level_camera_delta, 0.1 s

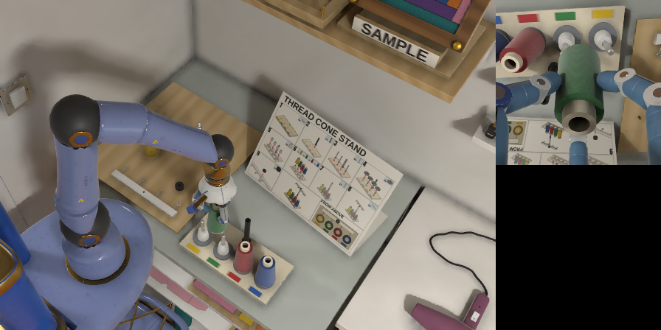R -27 1223 754, 0 100 1, -36 -1 93, 39, tips 0 -26 146, 24 14 146, -25 14 146. Base. Camera 1439, 3 80 59, 100 -4 0

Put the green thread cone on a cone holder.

R514504488500502499485t500509497i488493495m511494496 B500500500
